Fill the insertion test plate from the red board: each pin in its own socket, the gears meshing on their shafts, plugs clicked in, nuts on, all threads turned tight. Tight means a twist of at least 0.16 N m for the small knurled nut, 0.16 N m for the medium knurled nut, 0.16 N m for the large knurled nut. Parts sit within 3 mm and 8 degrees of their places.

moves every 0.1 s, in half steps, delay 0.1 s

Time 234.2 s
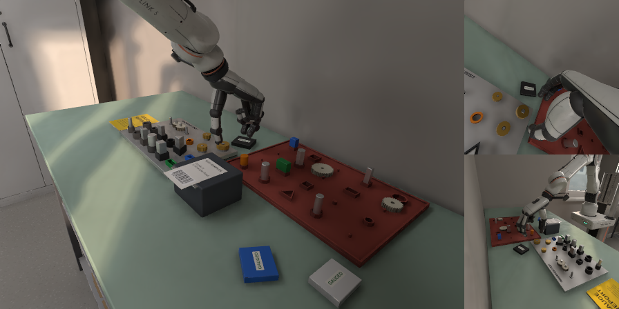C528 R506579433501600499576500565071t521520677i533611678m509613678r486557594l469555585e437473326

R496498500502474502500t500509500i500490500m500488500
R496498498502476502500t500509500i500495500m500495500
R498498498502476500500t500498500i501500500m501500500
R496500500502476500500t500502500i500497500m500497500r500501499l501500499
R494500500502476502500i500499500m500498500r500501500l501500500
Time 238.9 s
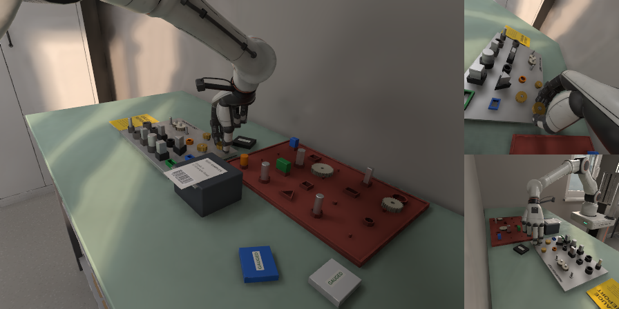C528 R500588437500600500471500596028t521543676i534593678m508592678r486558585l470557577e453488332

R500496496500502500500r500501496l500501497
R498496496500520500500
R498498496500538500500r500501497l500501497
R498496496500548500500r500502498
R498496496500550498500
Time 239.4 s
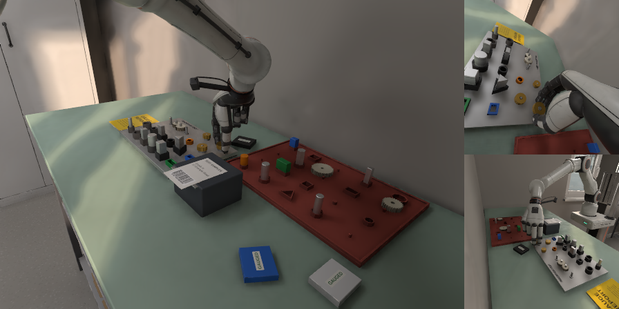C528 R500588437499600500489500599028t521543676i534593678m508592678r486559580l469559573e449483330

R500496498500546498500
R500496498500542498500
R500496498500538498500
R498496498500532498500t507521494r499501500
R500496498500528498500
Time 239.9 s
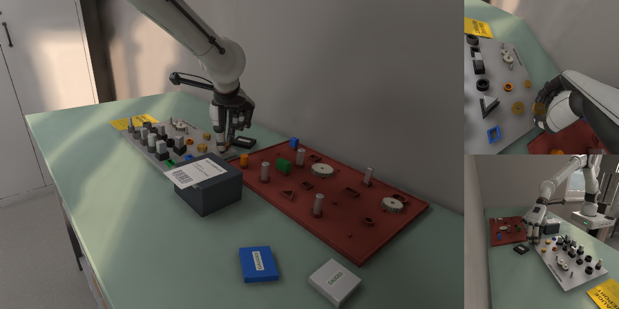C528 R499588437499600500528500596028t517543676i534592678m508592678r486560579l469559572e443477328

R500496498500524498500
R500496498500514498500
Rt509521494
hold
hold
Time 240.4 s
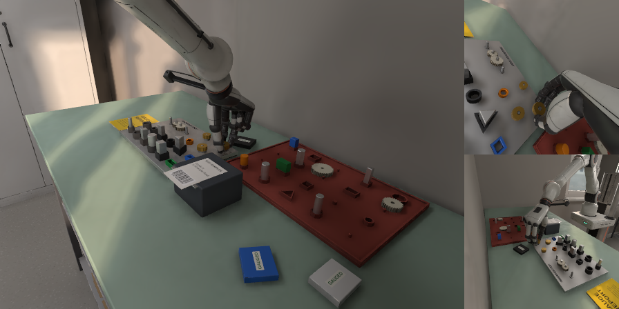C528 R499588437500600501541500591027t517543676i534592678m508591678r485561580l469559572e441476328

R500496498500510498500t510522494i497489497
R500496498500518500500
R500496498500514500500
hold
hold
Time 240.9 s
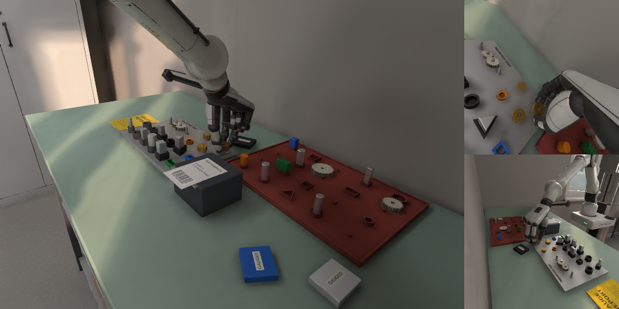C528 R499588437500600500548500588027t519543676i534591678m508591678r485561580l469559572e440476328

Rt510522493
R500496496500504500500
R500498496500510500500
R500498496500516500500
R500496496500520500500
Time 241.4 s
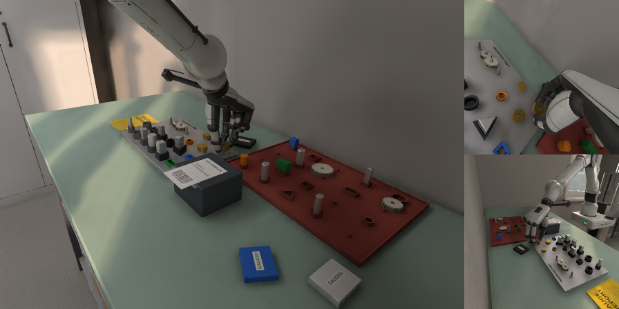C528 R499588437500600500551500586027t521543676i534591678m508591678r485561580l469559572e439476328

R500496496500522498500
R500498496498522498500
R500498496498522500500
R500498496500524500500
R500498496500528500500
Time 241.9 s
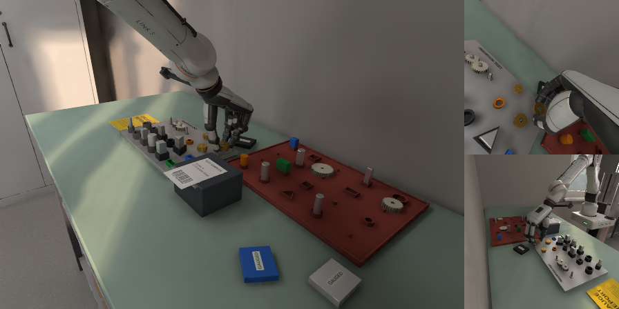C528 R499588437500600501566500575027t521543676i534592678m509592678r485561580l469559572e437476329

R500498496498528500500
R502498496498526500500
R502498494498518498500
hold
R498496498500504500500
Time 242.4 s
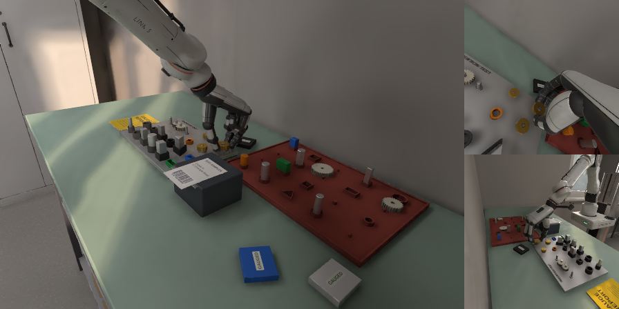C528 R499588436500600500579500562027t520543676i534592678m508590677r485561580l469559572e435476330

Ri498487496m500492497
hold
hold
hold
R498498500500510500500
R496498500500518500500
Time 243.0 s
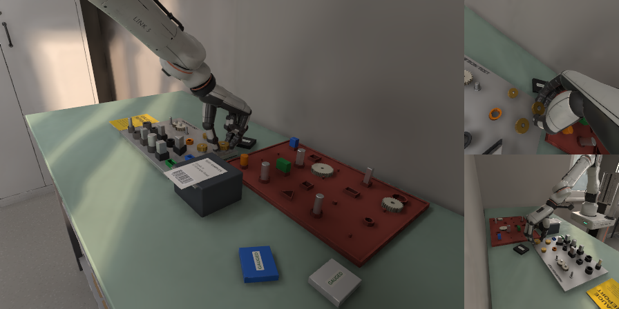C528 R499588436500600500580500560027t521543676i534593678m509590677r485561580l469559572e435476330

R496498500500514500500
Rt511522493i497487496
hold
R498498498
Rt509516495i498490497m500493497
Rt503506499i499497499m500497499
Rt500499500i500501500m500501500
Rt500499500i500501500m500501500
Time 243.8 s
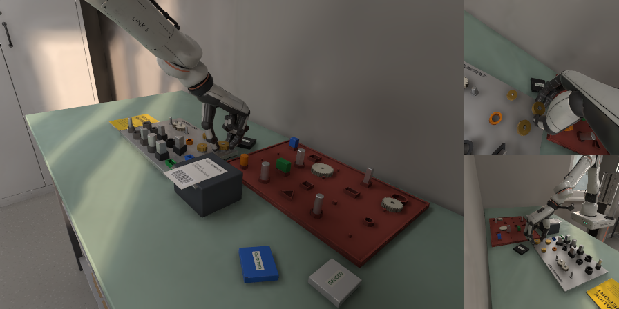C528 R499588437500600500584500554029t518542676i534593678m509591678r485561580l469559572e434477332

Rt501498500i500501500m500501500
Rt501498500i500502500m500502500
Rt501494500i500505500m500506500r500499502l500499502
Rt501494500i500505500m500507500r500500505
Rt502496501i500502500r500498505l501497507
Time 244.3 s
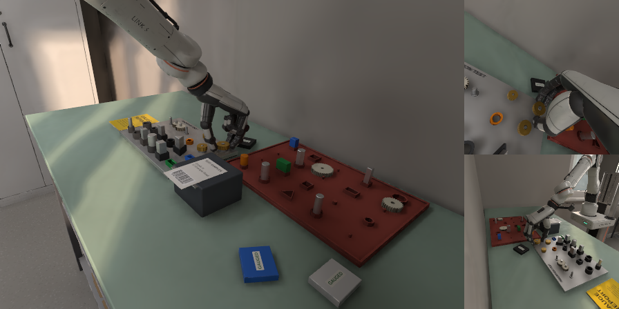C528 R499588437500600500584500554042t519536676i534599678m509598678r486560582l468558574e434477332

Rm500501500r500497509l501499504
Ri499500500r500498507l501498507
Rr500499507l501499506
Rr500500503l501499505
Rr500500502
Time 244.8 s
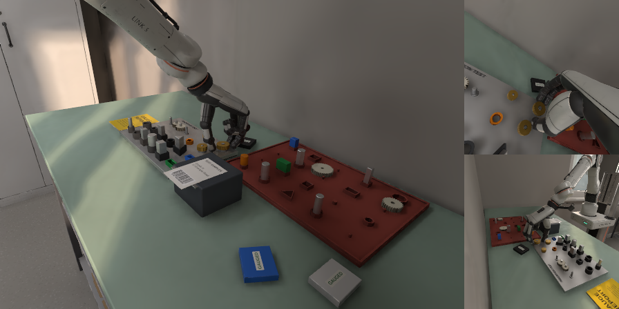C528 R499588437500600500584500554044t521534677i533599678m509600678r486557593l470555584e434477332

hold
R500494498t500501500i500499500m500499500
R502478496
R509462490
R527454480
R542458470500504500500
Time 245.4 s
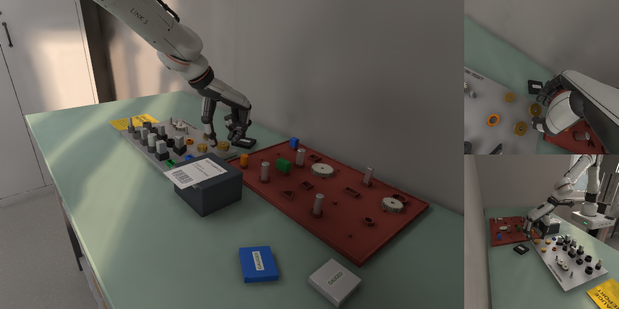C528 R501582435500600500584499554042t521535677i533598678m509599678r486557594l470555584e434475329

R550468467500514500500
R550480465502524502500
R561492458502530502500
R575492448502532500500
R584492443500530500500
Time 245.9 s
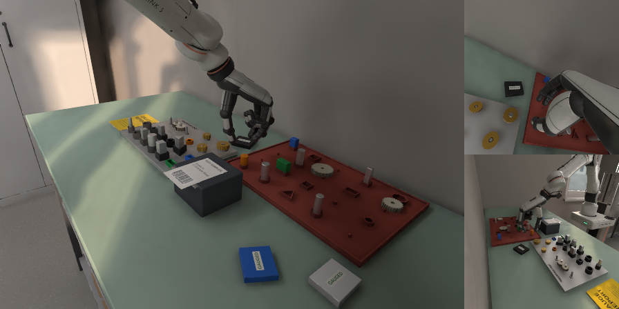C528 R517577425499600502594500534042t521535677i533598678m509599678r486557594l470555584e438474326

R590494437500530500500
R590494439502530500500
R590492439502530498500
R592492437500530498500
R592494437500530498500
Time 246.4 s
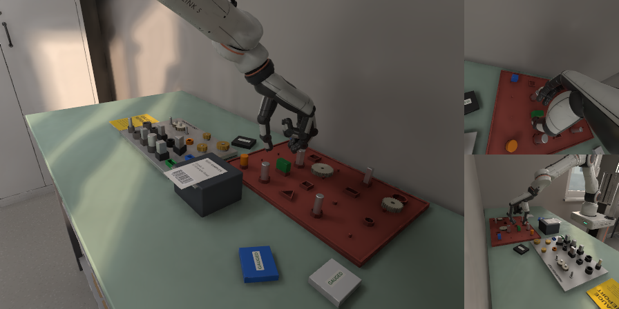C528 R539576410499600504600501510042t521535677i533598678m509599678r486557594l470555584e445476324

R592494437502532498500
R590494439502530498500
R590494439500530498500
R590494439500530498500
R590494439500530498500
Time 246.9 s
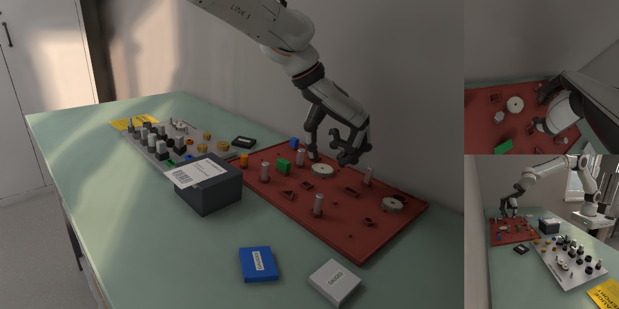C528 R567574392500600506598501478042t521535677i533598678m509599678r486557594l470555584e459485323

R588494441502530496500
R581494445502528496500
R577494447500526498500
R563496456500524498500
R546500469500522498500
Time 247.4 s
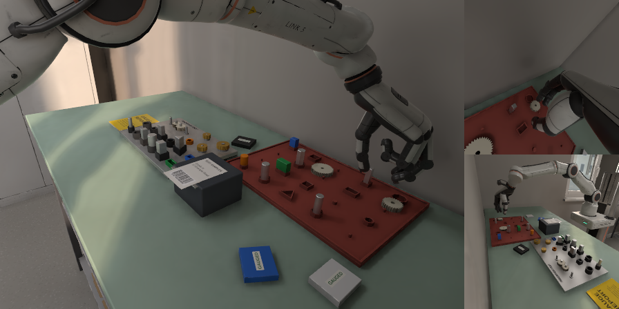C528 R588573377503600507589501453042t521535677i533598678m509599678r486557594l470555584e471499323

R533506478
R525514481500504498500
R515510489
hold
hold
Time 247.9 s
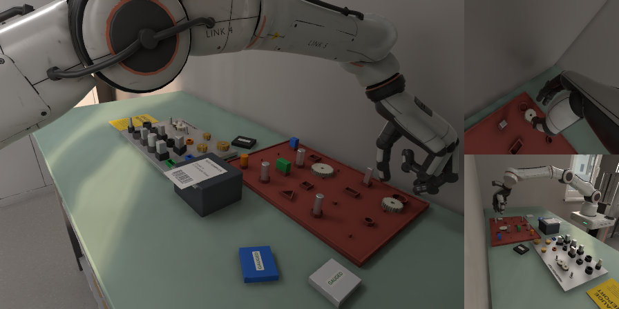C528 R595575374504600507585501448042t521535677i533598678m509599678r486557594l470555584e476506324

hold
R498498498
hold
R496506498500502500500
R494522500500504500500
R494536500500506500500
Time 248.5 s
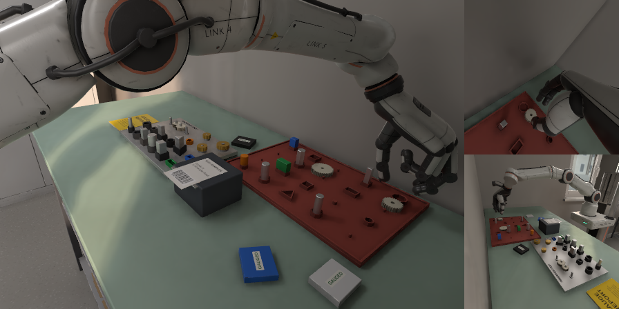C528 R594578374504600507585500447042t521535677i533598678m509599678r486557594l470555584e475507324

R496544498
R498544498
R498536498
R498526498
R498518498
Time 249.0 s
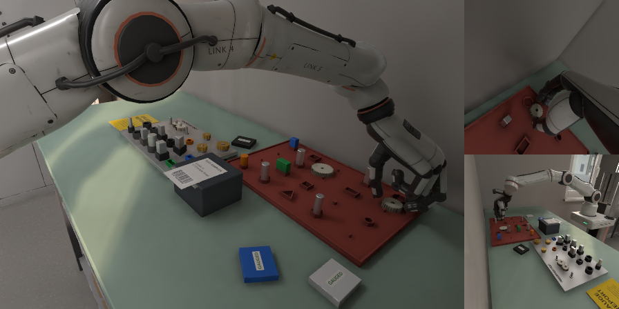C528 R594588374504600507584500445042t521535677i533598678m509599678r486557594l470555584e476509325

R498510498
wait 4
Rm501499501
R498500500
hold
hold
R496500500500500500500t500506500i500495500m500494500
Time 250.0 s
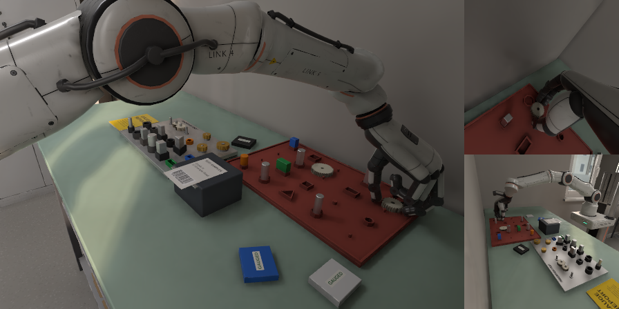C528 R594590374505600507584500445042t521535677i533598678m509598678r486557594l470555584e476510325

hold
Rt500506500i500495500m499494500
R498500500t500501500i500499500m499494500
Rm500494500
Rt501505499i500497499m500499499
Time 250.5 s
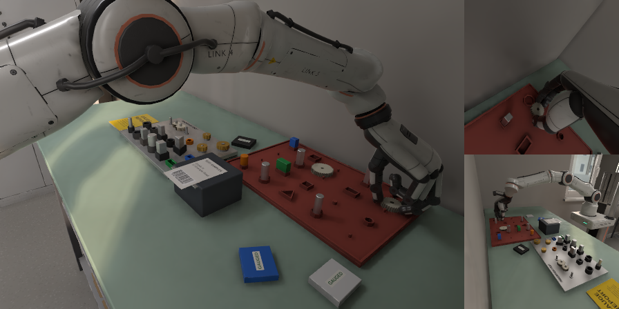C528 R594589374505600506584500446032t521540677i533594678m509591678r486557594l470555584e476510325

Rt501511497i500495499m500498498r500500497l501501498
Rt501515496i499494498m500496497r500500496l501501496
Rm500494498r500500496
Ri499493498r500500496l501501496
R500500498r500500496l501501497
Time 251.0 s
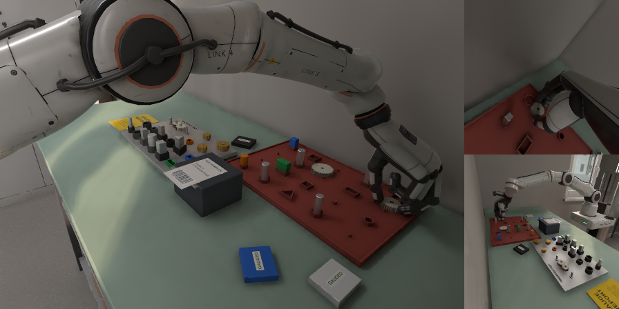C528 R593590374504600507584500446029t521541676i533593678m509591678r486557590l470556581e476510325

Ri499493499r500501496l500501497
Rr500501496l500501497
hold
Rr500501496l500501497
R498490498
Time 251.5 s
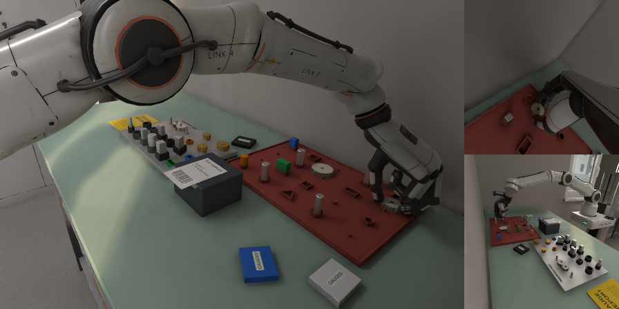C528 R594590374504600507584500445029t521541676i534593678m509590678r486558584l470558575e476510325

R498474498
R492454506r499502498l500501498
R477442515
R461444524500496500500
R450460531500490500500
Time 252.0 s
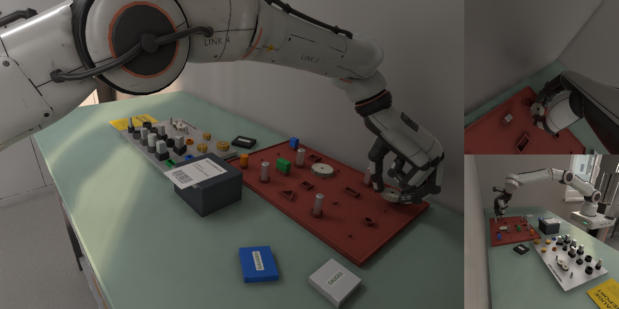C528 R591580376505600507584500446029t521541676i534593678m509591678r485560580l469560572e473503325

R439478540498484500500
R429488548498478502500
R421494553500474502500
R419496555500476502500
R412496559500478502500
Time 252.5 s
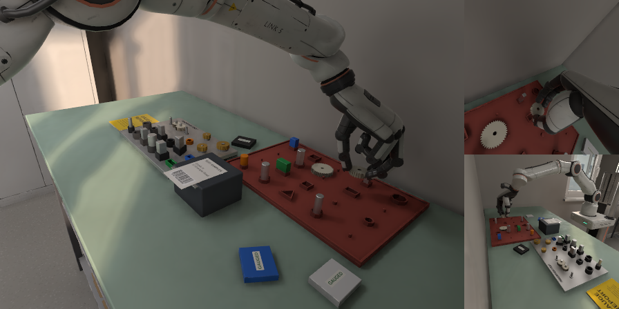C528 R575576387503600507592500460029t521541676i534593678m509591678r485561580l469560572e464492326

R412496559500478502500
R414496557500478502500
R412496557500478502500
R414496557500478502500
R412496559500476502500
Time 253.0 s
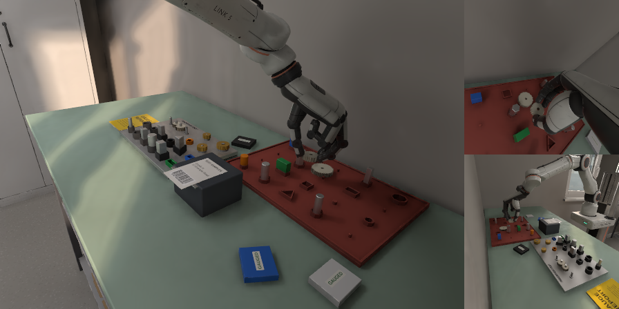C528 R551576404502600506598499480029t521541676i534593678m509591678r485561580l469560572e452483327

R414496559500476502500
R412496559500478502500
R412496557500478502500
R414496557500478502500
R416494557502478500500
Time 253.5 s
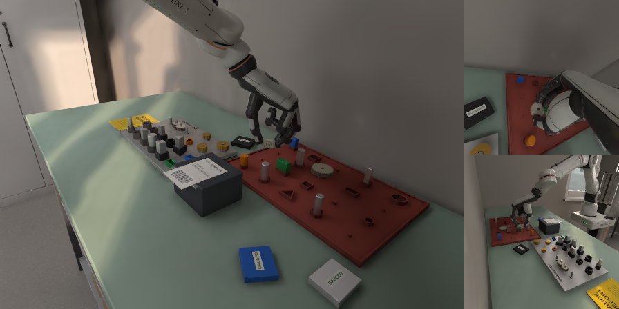C528 R527575421500600505600500502029t521541676i534593678m509591678r485561580l469560572e442478330

R414496557502478500500
R415498555500478502500
R414496557500476502500
R412496559500476502500
R412496559500478502500
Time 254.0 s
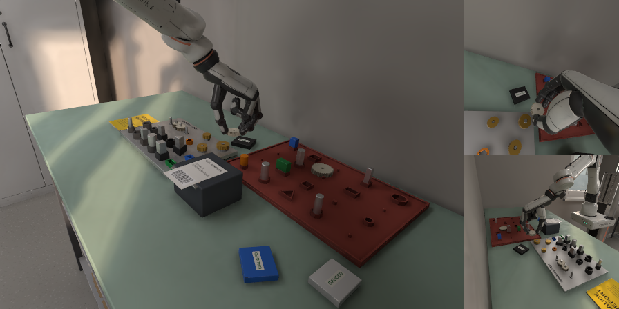C528 R502575439499600504597500525029t521541676i534593678m509591678r485561580l469560572e432478334

R412496559500478502500
R414496557502478500500
R421496553502476500500
R429498548500474502500
R439502540500478502500
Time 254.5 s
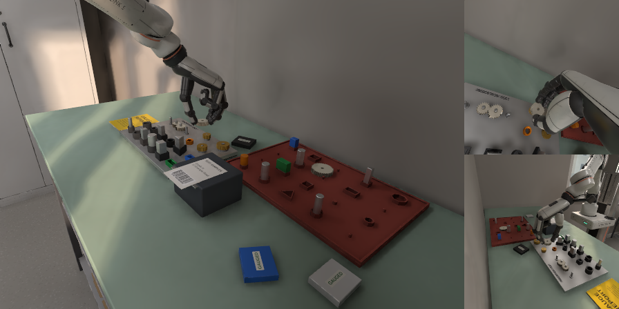C528 R479575455499600503589500545029t521541676i534593678m509591678r485561580l469560572e425481339

R446508535502486502500
R456516527
R473522516502498500500
R488520507
hold
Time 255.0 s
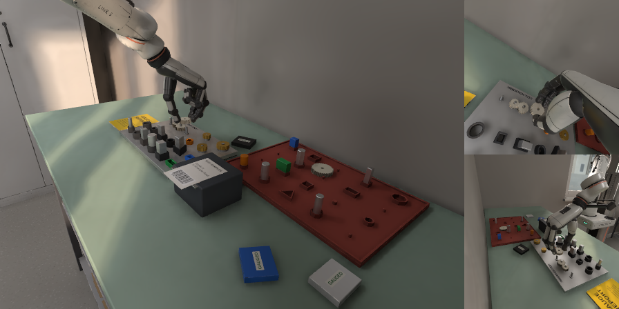C528 R468578463498600502585500553029t521541676i534593678m509591678r485561580l469560572e423484343

R500498498
R500496496
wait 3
R500496496
hold
hold
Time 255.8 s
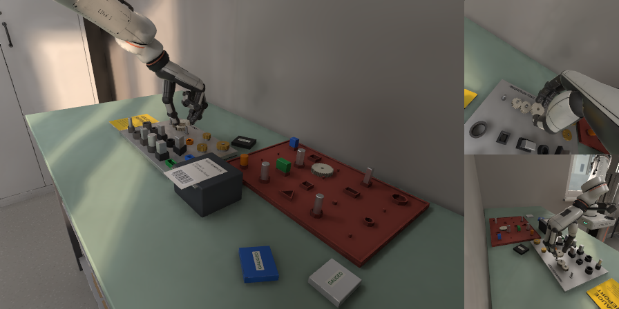C528 R467580463498600503585500553029t521541676i534593678m509591678r485561580l469560572e423485343

hold
R504498496506500502500
R506500492510500505500
R507500490510502507500
R504502494508502504500
R506504496504500502500
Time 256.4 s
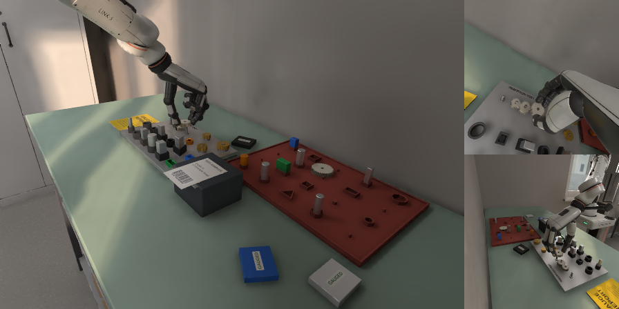C528 R468580463495599508585500553029t521541676i534593678m509591678r485561580l469560572e424482341

R506506496
R504504498
R502506498
R500512498
R500520496
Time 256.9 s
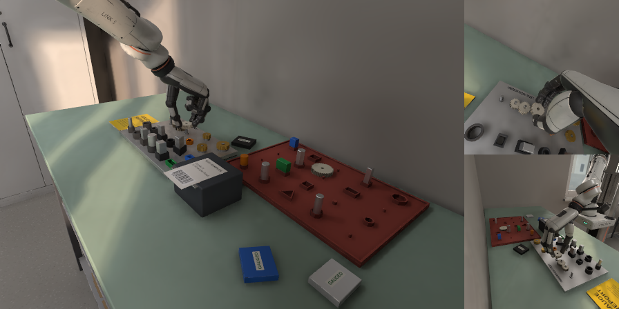C528 R469582463494599509585500553029t521541676i534593678m509591678r485561580l469560572e424483342

R500518496
R500514498
R500510498
R500506498
hold
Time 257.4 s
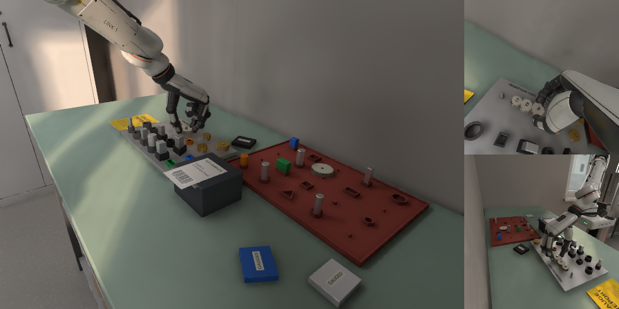C528 R469587463494599509585500553029t521541676i534593678m509590678r485561580l469560572e425484343

R500500496
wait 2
Rt500506499i500496499m500498499
Rt500501500i500499500m500499500
Rt500499500i500501500m500501500
Rt500499500i500502500m500502500
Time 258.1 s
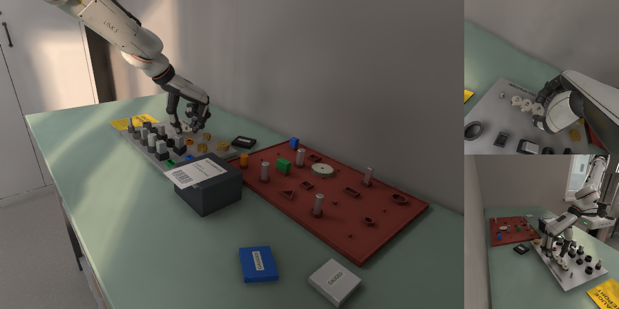C528 R470587463494599509585500553031t521540677i534593678m509591678r485561580l469560572e425484343

Rt500498500i500503500m500503500
Rt500498500i500503500m500503500
Rt500493500i500506500m500508500r500499502l501498504
Rt500494500r500497509l500498504
Ri500503500l501497508
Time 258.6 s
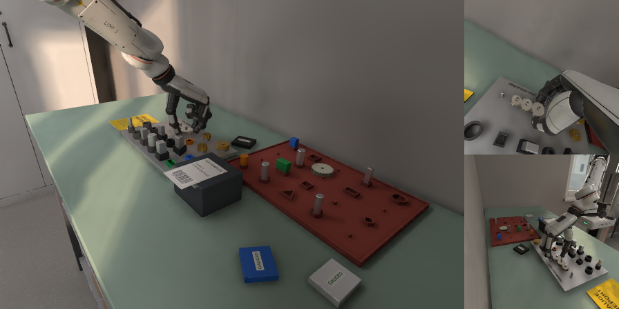C528 R470587463494599509585500553046t521533677i534600678m509599678r486559584l469558575e425484343

Rr500499504l500499505
Rr500500503l500500504
Rr500500503l501500502
Rr500500503l501500502
Rr500500503l501500502
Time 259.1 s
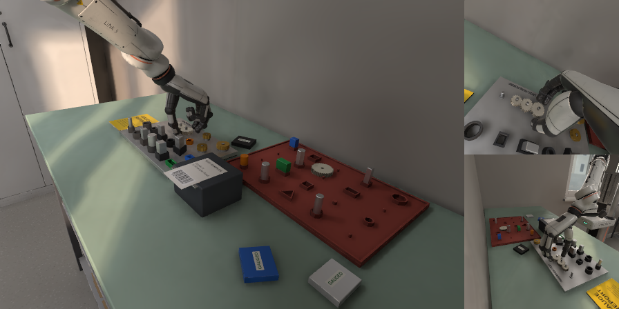C528 R470587463494599509585500553048t521532677i534601678m509601678r486558591l469557582e425484343

Rr500500503l500500502
hold
Rl501499501
R500488496t501506500i500494500m500495500l501499501
R503474490
R507466482500496500500t500501500i500499500m500499500
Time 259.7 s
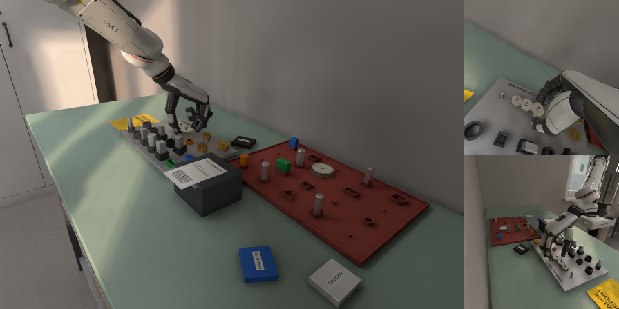C528 R470586463494599509585500553041t521535677i534598678m509598678r486557594l470556584e425484342

R512472475500490500500t500505499i499497499m500498499r500500499l500500499
R514480475500482500500t500501500i500499500m500499500r500499500l501500500
R509490481498474500500t500503500i500497500m500498500r500500499
R505494488498468500500t500506498i500496499m500497499r500501496l500500497
R505496490500468500500t500499500i500501500m500499500r500500501l500500501
